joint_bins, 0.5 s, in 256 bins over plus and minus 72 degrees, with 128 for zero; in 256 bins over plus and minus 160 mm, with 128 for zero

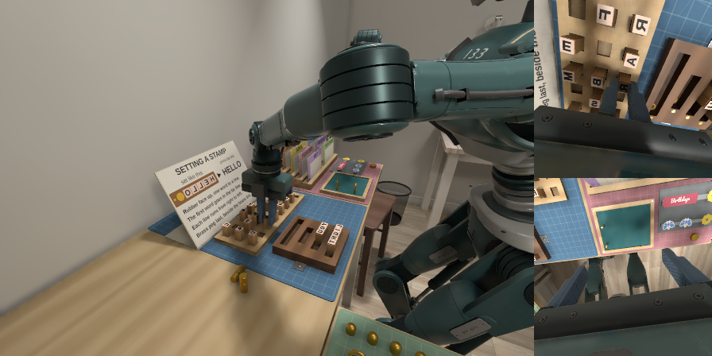R joints 94 39 -77 126 102 -101 88, 331 -118 231, 0 0 -100, 0 -100 0, 110. L joints 92 41 -112 92 -89 69 -45, 490 219 40, 0 0 -100, -100 9 0, 16. Torso joints 381. Base. Camera 281 717 387, 35 -84 -40, -92 -38 -1

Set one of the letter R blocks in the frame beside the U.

128 128 128 128 128 128 128 255 133 131 130 133 130 133 129 0 128 128 128 128
